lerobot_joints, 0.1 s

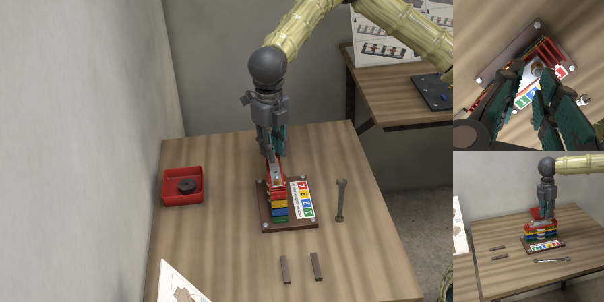R joints 134 36 58 96 -57 -84 119, 744 -167 156, 1 0 -100, -95 -32 -1, 22. Torso joints 432. Camera 1057 947 951, -14 -82 -56, -96 24 -11
{"j1.pos": 133.7, "j2.pos": 36.2, "j3.pos": 57.6, "j4.pos": 96.4, "j5.pos": -56.8, "j6.pos": -83.8, "j7.pos": 119.4, "grip.pos": 20, "t1.pos": 432.1}

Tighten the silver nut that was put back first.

{"j1.pos": 130.6, "j2.pos": 36.5, "j3.pos": 62.0, "j4.pos": 95.8, "j5.pos": -58.8, "j6.pos": -85.8, "j7.pos": 95.0, "grip.pos": 20, "t1.pos": 433.5}
